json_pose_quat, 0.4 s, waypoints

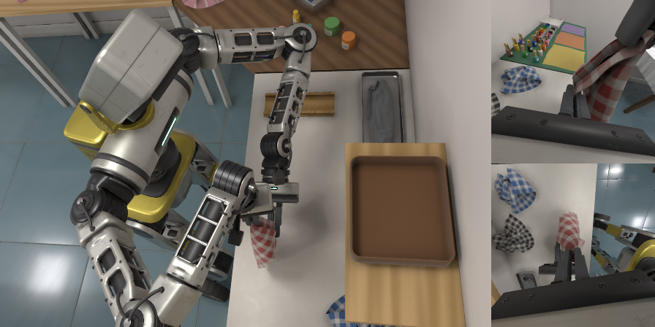R 337 -110 311, 0 0 -100, -90 -45 0, 8. L 371 -95 205, 22 -87 -44, -97 -24 0, 3. Base. Camera 592 -376 1222, -30 38 -88, 92 34 -17
{"right": {"position": [0.337, -0.110, 0.311], "rotation": [0.001, -0.850, 0.527, 0.001], "gripper": 0.008}, "left": {"position": [0.371, -0.095, 0.205], "rotation": [0.325, 0.668, -0.523, 0.418], "gripper": 0.003}, "base": [0.000, 0.000, 0.000]}

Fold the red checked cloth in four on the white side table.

{"right": {"gripper": 0.004}, "left": {"position": [0.374, -0.094, 0.205], "rotation": [0.324, 0.669, -0.522, 0.418], "gripper": 0.016}}
